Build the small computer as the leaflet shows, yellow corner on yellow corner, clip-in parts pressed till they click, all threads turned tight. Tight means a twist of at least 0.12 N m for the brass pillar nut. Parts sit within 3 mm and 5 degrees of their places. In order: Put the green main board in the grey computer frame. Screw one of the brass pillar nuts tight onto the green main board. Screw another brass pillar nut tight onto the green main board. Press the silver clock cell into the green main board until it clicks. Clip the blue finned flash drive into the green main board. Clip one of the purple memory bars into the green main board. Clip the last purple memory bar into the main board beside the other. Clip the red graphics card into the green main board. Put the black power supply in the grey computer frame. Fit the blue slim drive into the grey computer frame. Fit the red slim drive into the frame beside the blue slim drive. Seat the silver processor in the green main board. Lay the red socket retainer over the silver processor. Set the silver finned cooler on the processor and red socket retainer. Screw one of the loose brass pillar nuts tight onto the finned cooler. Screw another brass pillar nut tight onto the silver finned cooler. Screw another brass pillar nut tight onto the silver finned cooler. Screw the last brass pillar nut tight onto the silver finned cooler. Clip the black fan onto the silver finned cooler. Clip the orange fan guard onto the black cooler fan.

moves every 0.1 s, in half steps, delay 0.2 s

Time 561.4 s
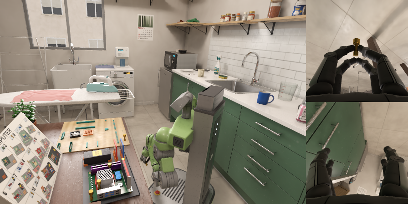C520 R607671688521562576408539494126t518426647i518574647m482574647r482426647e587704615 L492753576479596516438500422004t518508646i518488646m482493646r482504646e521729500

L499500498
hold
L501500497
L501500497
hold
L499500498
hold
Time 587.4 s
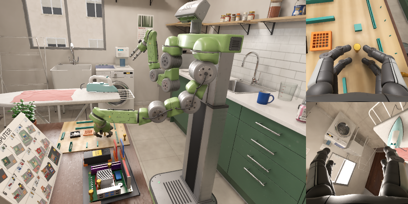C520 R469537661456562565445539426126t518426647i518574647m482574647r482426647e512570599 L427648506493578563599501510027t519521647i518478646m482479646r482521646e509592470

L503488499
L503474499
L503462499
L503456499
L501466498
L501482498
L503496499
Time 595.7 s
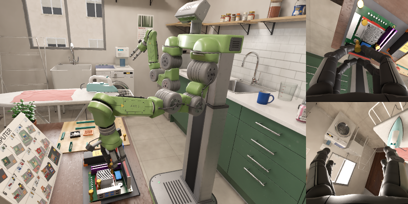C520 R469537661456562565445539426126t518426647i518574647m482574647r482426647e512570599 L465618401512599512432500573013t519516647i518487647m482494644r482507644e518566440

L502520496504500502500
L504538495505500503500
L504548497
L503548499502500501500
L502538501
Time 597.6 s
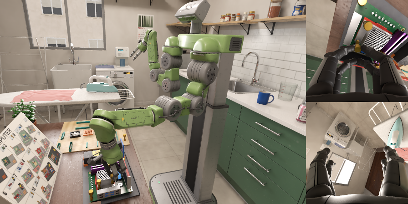C520 R469536661456562565445539426126t518426647i518574647m482574647r482426647e512570599 L465632400512598515432497573013t519516647i518487647m482494644r482507644e518574438

L501504503
Li499510496
L500502500i499510496
L502502496t500491497i499512496m500504499r500496499
L504502495t500492497i499510496m500503499r500497499
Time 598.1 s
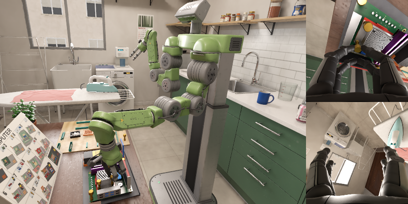C520 R469536661456562565445539426126t518426647i518574647m482574647r482426647e512570599 L465633401512598515432497573013t519516647i518487647m482494644r482507644e518574438

Lt500490496i499512495m500505498r500495498
L506502501t500489496i499515494m500507497r500493497
L504502502t500488495i499517493m500508496r500492496
L501504503t500487495i499518492m500510495r500490495
Lt500486494i499520490m500512494r500488494
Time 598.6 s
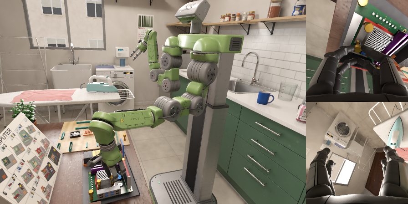C520 R469537661456562565445539426126t518426647i518574647m482574647r482426647e512570599 L465633400512598515432497573012t519515646i518487647m482494644r482507644e518574438

Li499520490
Li499520491
Li499519492
Li499519492
L503496499i499519492
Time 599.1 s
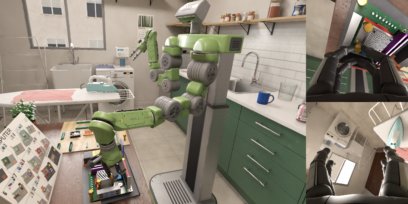C520 R469537661456562565445539426126t518426647i518574647m482574647r482426647e512570599 L465634400512598515432497573011t519515646i518488646m482495643r482506643e518574438

L503492499i499519491
L502490501t500488495i498517493m500508496r500491496
L504490502t500492497i498511496m500502499r500497499
L505494503t500493498i498509497m500501500r500499500
Li498509497
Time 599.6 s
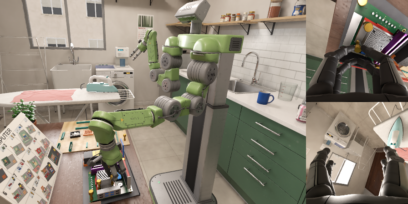C520 R469536661456562565445539426126t518426647i518574647m482574647r482426647e512570599 L465632400512598515432497573012t519515646i518488646m482495643r482506643e518573439

L502502501i498510496
L502506501i498510496
L502510501i498510496
L502510501i498510496
Li498510496
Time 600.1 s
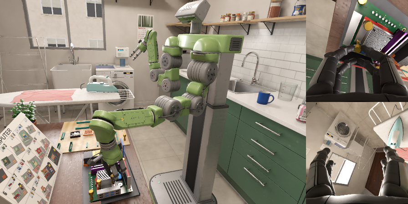C520 R469536661456562565445539426126t518426647i518574647m482574647r482426647e512570599 L465633401512598515432497573013t519516647i518487647m482494644r482507644e518574439

Lt500491496i498512495m500504498r500496498
Lt500490496i498513494m500506497r500494497
Lt500489495i498515493m500508496r500492496
Lt500487495i498518492m500510495r500490495
L504498500t500486494i498520491m500512494r500488494
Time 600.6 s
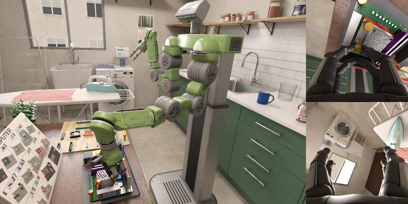C520 R469537661456562565445539426126t518426647i518574647m482574647r482426647e512570599 L465634401512598515432497573012t519515646i518487646m482494644r482507644e518574439

L503492499i498520491
L501490498t500488495i498517493m500508496r500492496
L499490497t500492497i498511496m500503499r500497499e495500497
L499494497t500494498i498509497m500501500r500499500
L497498496i498509497
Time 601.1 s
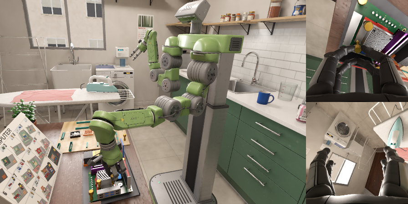C520 R469536661456562565445539426126t518426647i518574647m482574647r482426647e512570599 L465632400512598515432497573012t519515646i518487646m482495643r482506643e518574438

L499502497i498510497
L502506501i498510496
L502508501i498510496
L502508501i498510496
L502506501i498510496
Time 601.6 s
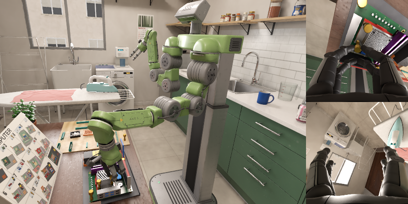C520 R469536661456562565445539426126t518426647i518574647m482574647r482426647e512570599 L464633400512598515432497573012t519515647i518487647m482494644r482507644e517575438

Lt500492497i498510496m500503499r500497499
Lt500491497i498512496m500505498r500495498
Lt500489496i498514495m500507497r500493497
L503502499t500487495i498517493m500509495r500491495
L503496499t500486494i498519491m500511494r500489494
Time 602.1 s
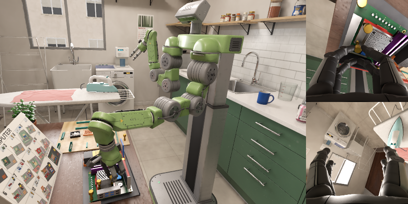C520 R469537661456562565445539426126t518426647i518574647m482574647r482426647e512570599 L464634400512598515432497573012t519515647i518487646m482494644r482507644e517575438

L504492502t500486494i498520491m500512494r500488494
L503490504t500488495i498517493m500508496r500492496
L505492504t500492497i498511496m500503499r500497499
L505494504t500494498i498509497m500501500r500499500
Li498509497
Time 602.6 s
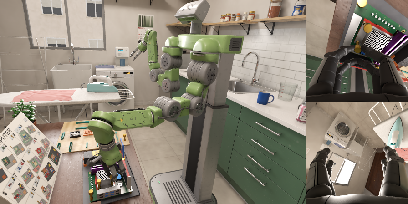C520 R469536661456562565445539426126t518426647i518574647m482574647r482426647e512570599 L464633400512598515432497573011t519515646i518487646m482495643r482506643e518574438

L501502503i498510496
L502508501i498510496
L502510501i498510496
L503508499i498510496
Lt500493497i498509497
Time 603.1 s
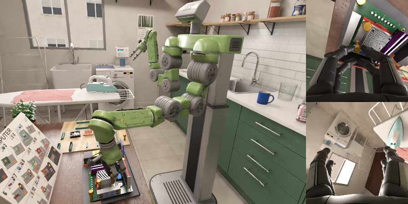C520 R469536661456562565445539426126t518426647i518574647m482574647r482426647e512570599 L465633401512598515432497573012t519515647i518487647m482494644r482507644e518574439

Lt500491497i498511496m500504498r500496498
Lt500490496i498513495m500506497r500494497
Lt500489495i498515494m500508496r500492496
Lt500487494i498518492m500510495r500490495
L502496501t500486494i498520491m500512494r500488494
